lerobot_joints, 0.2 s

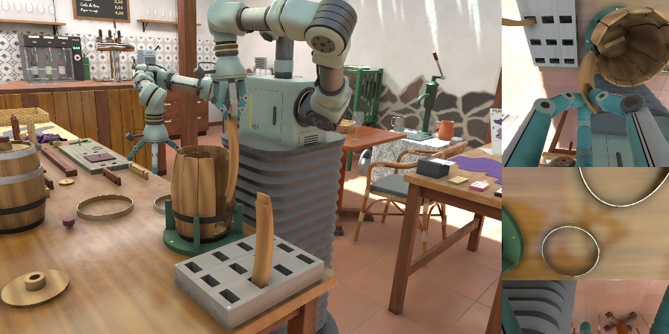R joints 105 52 -107 127 -115 96 -15, 391 -231 150, -1 0 -100, -50 -87 0, 142, tips 0 -108 127, 95 54 129, -95 55 129. L joints 134 32 -100 113 -89 119 -23, 354 143 380, -6 10 -99, 50 -86 -12, 4, tips 0 14 147, 5 -6 144, -5 -5 144. Torso joints 372. Base. Camera 966 925 545, -63 -72 -30, -76 65 3
{"right_j1.pos": 105.0, "right_j2.pos": 51.8, "right_j3.pos": -107.1, "right_j4.pos": 127.3, "right_j5.pos": -114.8, "right_j6.pos": 96.3, "right_j7.pos": -15.3, "right_grip.pos": 100, "right_thumb_x.pos": 0.0, "right_thumb_y.pos": -108.3, "right_thumb_z.pos": 127.4, "right_index_x.pos": 95.5, "right_index_y.pos": 54.5, "right_index_z.pos": 128.8, "right_middle_x.pos": -94.5, "right_middle_y.pos": 54.8, "right_middle_z.pos": 129.3, "left_j1.pos": 133.7, "left_j2.pos": 32.3, "left_j3.pos": -99.6, "left_j4.pos": 112.6, "left_j5.pos": -88.9, "left_j6.pos": 118.5, "left_j7.pos": -22.7, "left_grip.pos": 3, "left_thumb_x.pos": 0.0, "left_thumb_y.pos": 14.3, "left_thumb_z.pos": 146.7, "left_index_x.pos": 5.2, "left_index_y.pos": -5.5, "left_index_z.pos": 144.0, "left_middle_x.pos": -5.5, "left_middle_y.pos": -5.5, "left_middle_z.pos": 144.0, "t1.pos": 372.5, "forward.pos": 0.0, "left.pos": 0.0, "turn_left.pos": 0.0}

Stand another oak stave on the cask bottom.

{"right_j1.pos": 105.0, "right_j2.pos": 51.8, "right_j3.pos": -107.1, "right_j4.pos": 127.3, "right_j5.pos": -114.8, "right_j6.pos": 96.2, "right_j7.pos": -15.4, "right_grip.pos": 100, "right_thumb_x.pos": 0.0, "right_thumb_y.pos": -96.0, "right_thumb_z.pos": 138.1, "right_index_x.pos": 83.0, "right_index_y.pos": 48.3, "right_index_z.pos": 137.7, "right_middle_x.pos": -83.2, "right_middle_y.pos": 47.5, "right_middle_z.pos": 138.0, "left_j1.pos": 131.4, "left_j2.pos": 31.4, "left_j3.pos": -98.4, "left_j4.pos": 115.1, "left_j5.pos": -88.7, "left_j6.pos": 115.8, "left_j7.pos": -18.1, "left_grip.pos": 8, "left_thumb_x.pos": 0.0, "left_thumb_y.pos": -8.4, "left_thumb_z.pos": 133.0, "left_index_x.pos": -14.3, "left_index_y.pos": 8.3, "left_index_z.pos": 127.6, "left_middle_x.pos": 14.0, "left_middle_y.pos": 8.4, "left_middle_z.pos": 127.6, "t1.pos": 372.5, "forward.pos": 0.0, "left.pos": 0.0, "turn_left.pos": 0.0}
